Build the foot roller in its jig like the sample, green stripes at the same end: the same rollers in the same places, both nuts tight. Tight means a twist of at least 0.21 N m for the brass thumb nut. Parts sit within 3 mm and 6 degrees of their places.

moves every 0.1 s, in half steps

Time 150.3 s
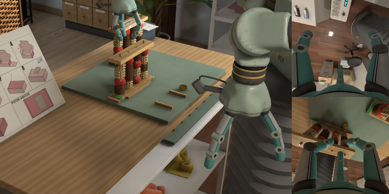C528 R488656657509599494567498574040t500472647i524514646m476514646e552597669 L547630441500600500482500598142t500582647i571459647m429459647e613559415

R495516521493448499500
R495518521493448499500
R496522522491448500500
R496526522492448502500
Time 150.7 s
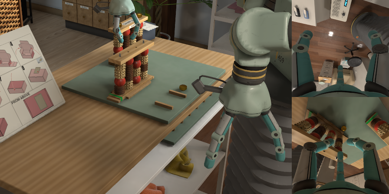C528 R486659661512599493540502591040t500472647i524514646m476514646e550598668 L547630441500600500482500598142t500582647i571459647m429459647e613559415

R495532521492448502500
R496544520492448502500
R501560515492452502500
R506588508494464501500
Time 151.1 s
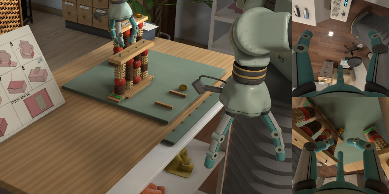C528 R485666664514599492514506599040t500472647i524514646m476514646e548601666 L547630441500600500482500598142t500582647i571459647m429459647e613559415

R514612497
R519624493
R520618490
R516592492
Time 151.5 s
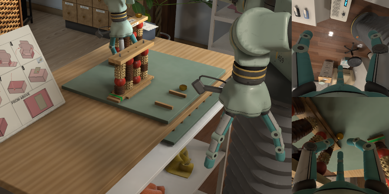C528 R487682664515599492505508600040t500472647i524514646m476514646e547609666 L547630441500600500482500598142t500582647i571459647m429459647e613559415

R513564494
R509534496
hold
R505504497
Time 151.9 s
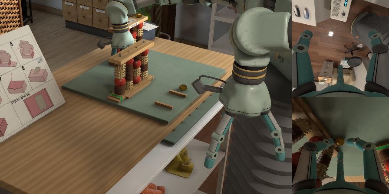C528 R488692663514599492505508600040t500472647i524514646m476514646e548613666 L547630441500600500482500598142t500582647i571459647m429459647e613559415

hold
hold
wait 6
R504510498501498502500
R505522497
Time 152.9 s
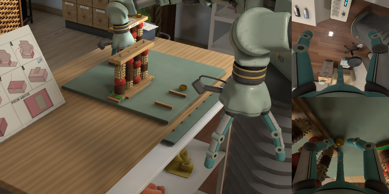C528 R488693663514599492505508600040t500472647i524514646m476514646e548613667 L547630441500600500482500598142t500582647i571459647m429459647e613559415

R506530495
R506526495
R504518496
hold
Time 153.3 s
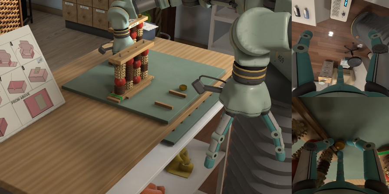C528 R489698662514599492504508600040t500472647i524514646m476514646e548615666 L547630441500600500482500598142t500582647i571459647m429459647e613559415

hold
hold
hold
R504498498t500504500i497498500m503498500
R504500500498500501500t500505500i496498500m508495500
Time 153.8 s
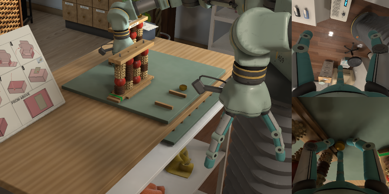C528 R489698662514599492504508600038t500473647i523514646m476514646e548616666 L547630441500600500482500598142t500582647i571459647m429459647e613559415

Rt500505500i496498500m504498500
Rt500505500i496498500m504498500
Rt500505500i496498500m503498500
Rt500501500i496498500
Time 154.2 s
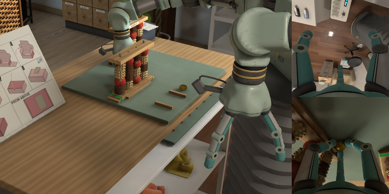C528 R489699662513599491504508600026t500480647i518511646m482511647e548616666 L547630441500600500482500598142t500582647i571459647m429459647e613559415

Rt500506497i493496497m508495496
R502496499t500510495i489493494m513492493
R502494499t500511495i488493493m514492492
R502488499t500509496i490494494m512493494
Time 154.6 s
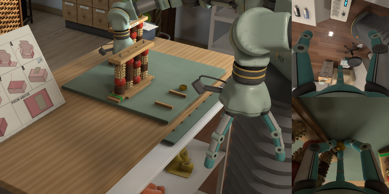C528 R489699663513599491504508600022t500481646i516509645m483510646e548616666 L547630441500600500482500598142t500582647i571459647m429459647e613559415

R498468501
R496444502
R492410506
R488382508t500510495i489494494m513492493
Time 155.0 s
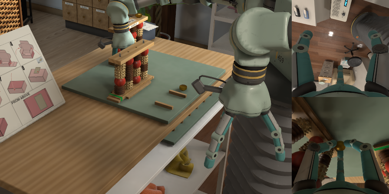C528 R488690663513599491504508600022t500481646i516509645m483510646e548613667 L547630441500600500482500598142t500582647i571459647m429459647e613559415

R491362509501494502500t500512495i486493493m515491492
R496354506501486502500t500514493i484491491m517490490e502430499
R509360500501474502500t500514493i483490490m519489489e508430503
R520374495501462502500
